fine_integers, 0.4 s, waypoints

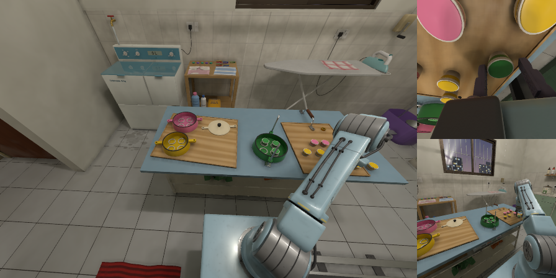R 470 -497 39, -1 0 -100, -85 -53 0, 51. Base. Camera 19 188 674, 67 3 -74, 4 -100 0
46951,-49727,3862,-27506,15164,110,5118,0,0,0

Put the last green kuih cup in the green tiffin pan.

46959,-49733,3609,-27500,15172,103,5118,2,-23,0
